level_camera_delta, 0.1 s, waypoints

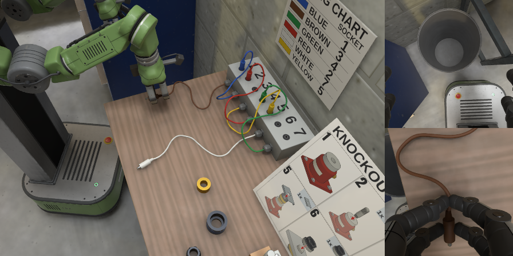R -82 729 611, 13 99 3, 21 0 -98, 0, tips 18 -5 147, 18 6 148, -18 12 146, -18 -13 146. L -228 769 930, 34 94 -4, -14 1 -99, 126, tips 18 74 147, 18 -74 147, -18 -74 147, -18 74 147. Camera 777, 2 83 56, 100 -2 0

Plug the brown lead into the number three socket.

R504493500501500493500t500526484i500463474m500466479r500534479
